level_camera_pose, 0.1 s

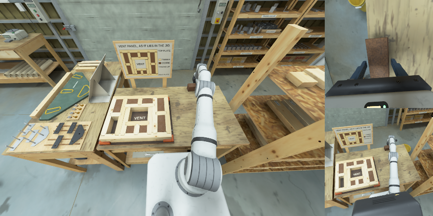R 332 718 856, 5 98 21, 11 20 -97, 71. Base. Head -2 52. Camera 779, 0 79 62, 100 0 0
R583680464505598521511520403071 B500500500 E500500

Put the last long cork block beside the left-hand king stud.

R583682464505598521511521403071 E500499
